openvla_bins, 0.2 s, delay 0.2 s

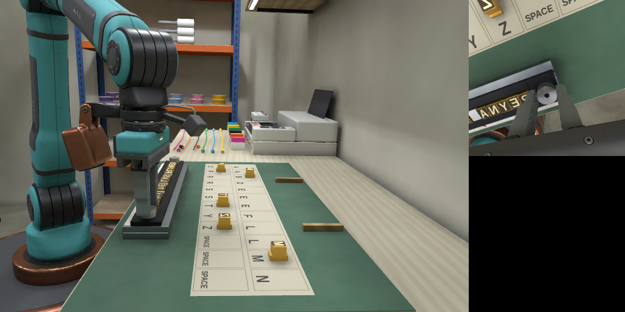R -140 77 548, -3 98 22, -8 22 -97, 26. Camera 263, 3 -97 -22

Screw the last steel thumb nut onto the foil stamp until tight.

128 128 128 128 133 129 0
